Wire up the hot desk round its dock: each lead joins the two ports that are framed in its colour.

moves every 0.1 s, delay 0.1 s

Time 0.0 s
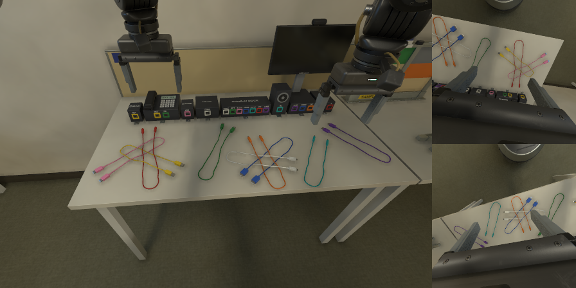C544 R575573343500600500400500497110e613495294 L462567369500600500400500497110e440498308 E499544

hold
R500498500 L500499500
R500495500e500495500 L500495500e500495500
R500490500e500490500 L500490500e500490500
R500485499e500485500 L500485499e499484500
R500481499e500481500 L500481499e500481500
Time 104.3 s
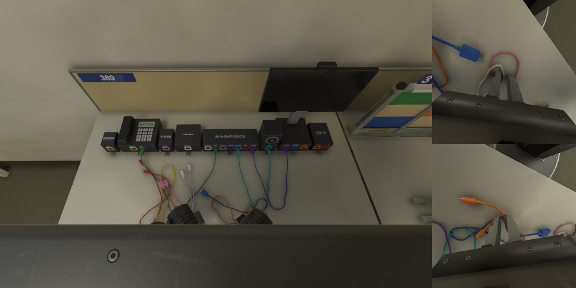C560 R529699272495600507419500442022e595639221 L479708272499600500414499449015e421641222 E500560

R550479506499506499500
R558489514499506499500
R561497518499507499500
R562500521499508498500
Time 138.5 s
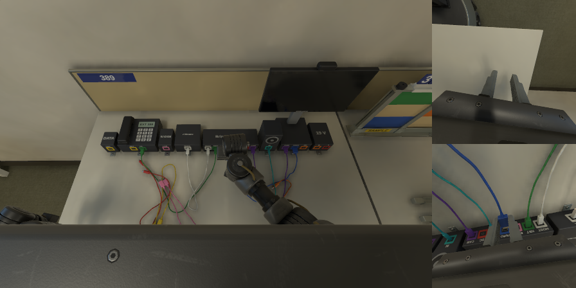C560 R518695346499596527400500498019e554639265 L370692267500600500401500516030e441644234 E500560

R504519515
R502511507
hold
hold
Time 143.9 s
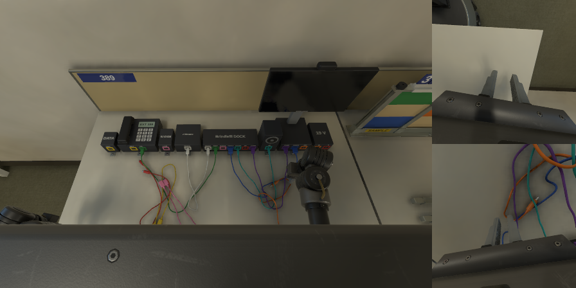C560 R583698318500600500401500514016e571644242 L370692267500600500401500516030e441644234 E500560

R497506497499516500500
R496510496500525500500
R497513497500530500500
R498515498500526500500
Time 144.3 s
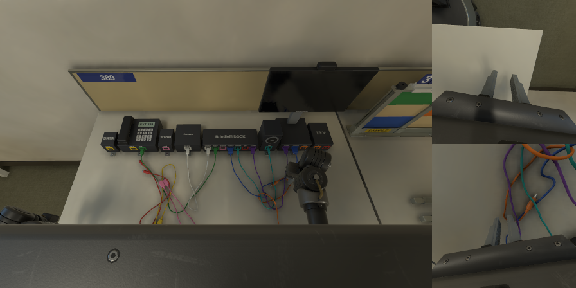C560 R582701317500600499408500539016e571644242 L370692267500600500401500516030e440644234 E500560

R499517500500514500500
R500515500
R500508500
R500502500500500499484
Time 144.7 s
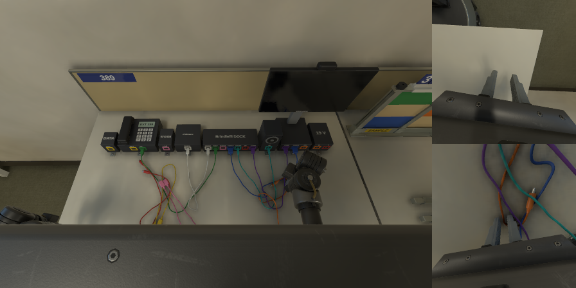C560 R581708317500600499417500555016e568644243 L370692267500600500401500516030e441644234 E500560

hold
hold
hold
hold
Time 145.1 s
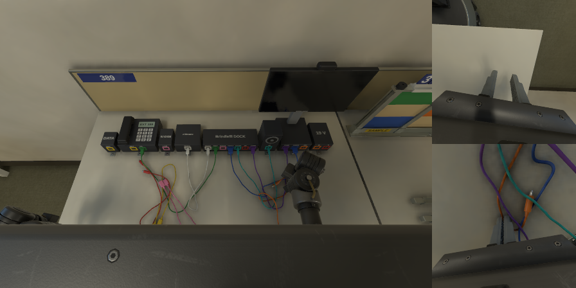C560 R581708317500600499417501556003e568644243 L370692267500600500401500516030e441644234 E500560

hold
hold
hold
R510495500
R520491500
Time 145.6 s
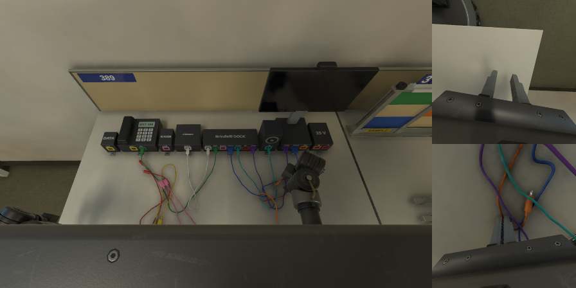C560 R581708317500600499417501555003e569644243 L370692267500600500401500516030e441644234 E500560

R529491497
R532493494
R535494490
R536495488501500500500
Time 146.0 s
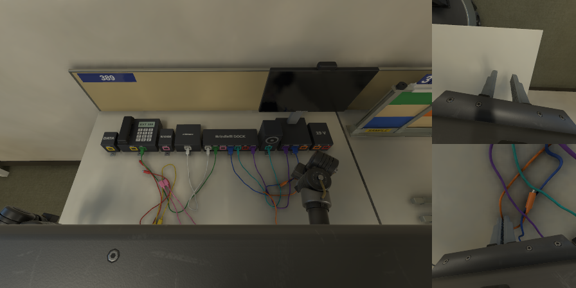C560 R593704316500600499417500555003e571644243 L370692267500600500401500516030e440644234 E500560

R537497486
R536499487
R536500488
R536502489
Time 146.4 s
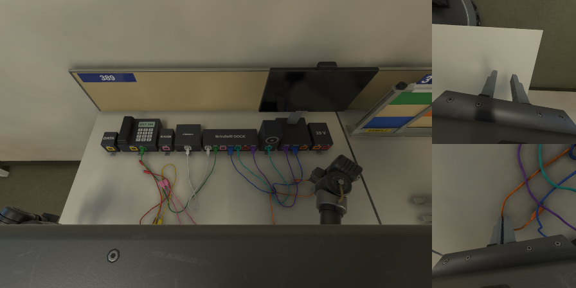C560 R609703310500600500417500555003e572644243 L370692267500600500401500516030e441644235 E500560

R536504489
R534506490
R527508492
R519509494
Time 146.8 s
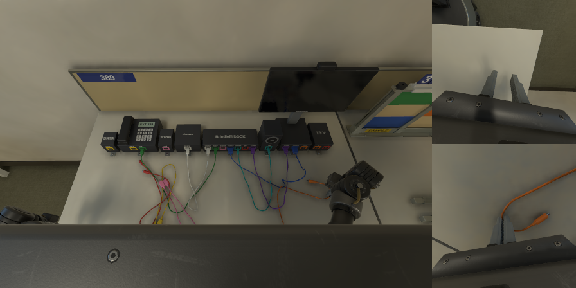C560 R623705306500600500417500555003e575643247 L370692267500600500401500516030e441644234 E500560

R510506497
hold
hold
hold
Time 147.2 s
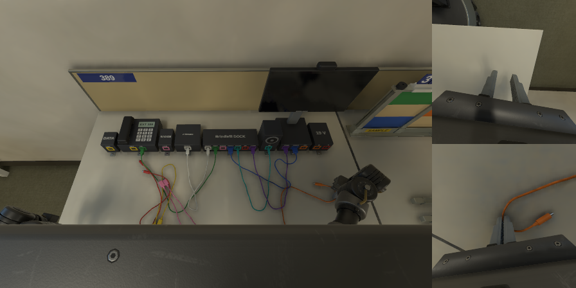C560 R627707305500600500417500555003e575643248 L370692267500600500401500516030e440644234 E500560

R500500500500500500513
hold
hold
hold
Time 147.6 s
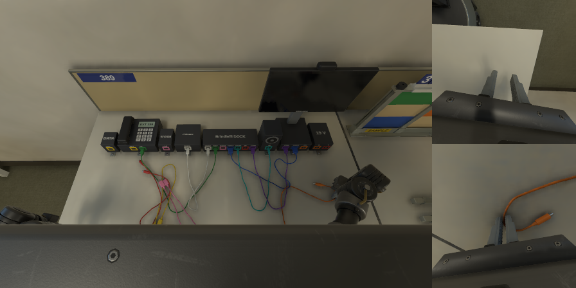C560 R627707305500600500417500555016e575643248 L370692267500600500401500516030e440644234 E500560

hold
R500492500501498500500
R500481500501494500500
R498475501501482500500
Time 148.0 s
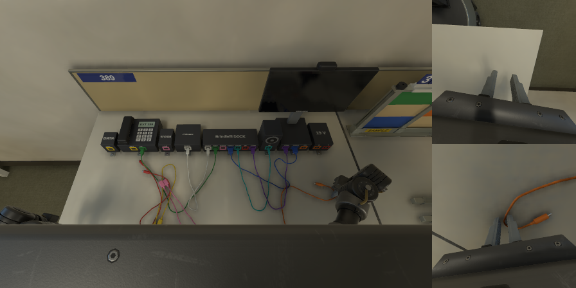C560 R627704305500600501415500552016e575643247 L370692267500600500401500516030e440644234 E500560

R496478503503467499509
R492485507504456499500
R490492510504452500500
R489498512504452500500
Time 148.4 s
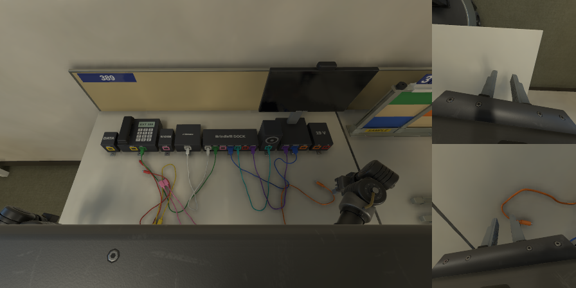C560 R624697308499600506400499498025e572644247 L370692267500600500401500516030e441644235 E500560

R489501511505452501500
R489501512504451502500
R489501512504451503500
R488502512503452503500
